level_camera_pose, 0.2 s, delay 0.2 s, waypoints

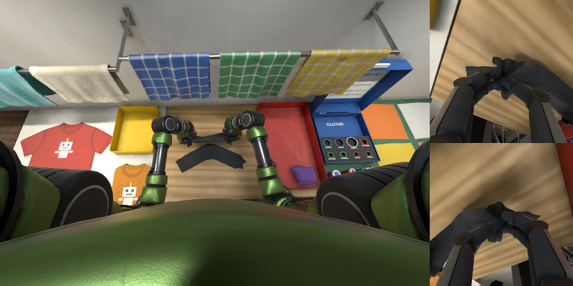R 88 828 363, 0 100 0, 91 0 -42, 0, tips 0 -6 142, 12 7 145, -12 7 145. L -141 828 344, 0 100 0, 87 1 50, 0, tips 0 7 142, 12 -8 145, -12 -10 145. Base. Head 0 69. Camera 956, 0 93 36, 100 0 0
R522707341500600500591500458000t500500500i500500500m500500500 L465707336500600500587501550000t500500500i500500500m500500500 B500500500 E500500

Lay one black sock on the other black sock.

R522707339500600500591500458000t500510495i500491495m500491496 L465707334500600499587501550000t500489495i500509496m500511496 E501499
